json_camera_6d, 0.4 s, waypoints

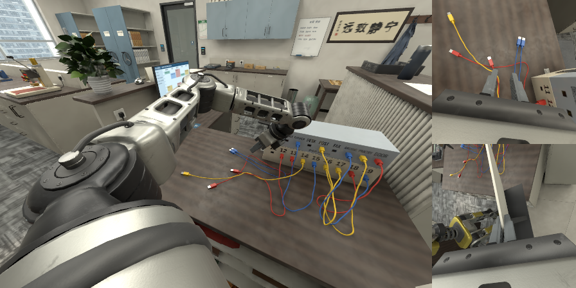R 523 210 4, -30 38 87, 94 29 20, 4. L 162 16 585, -35 46 82, 76 -38 54, 28. Base. Head 55 35. Camera 501, 0 -82 -57
{"right": {"position": [0.523, 0.210, 0.004], "rotation": [0.175, -0.879, 0.444, 0.938, 0.285, 0.195], "gripper": 0.004}, "left": {"position": [0.162, 0.016, 0.585], "rotation": [-0.555, -0.803, 0.216, 0.755, -0.377, 0.536], "gripper": 0.028}, "base": [0.000, 0.000, 0.000], "head": [0.961, 0.612]}

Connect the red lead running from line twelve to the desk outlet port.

{"right": {"position": [0.523, 0.208, 0.002], "rotation": [0.178, -0.879, 0.443, 0.936, 0.290, 0.199], "gripper": 0.000}, "left": {"position": [0.106, 0.053, 0.616], "rotation": [-0.767, -0.641, 0.003, 0.435, -0.517, 0.737], "gripper": 0.028}, "base": [0.000, 0.000, 0.000], "head": [0.960, 0.612]}
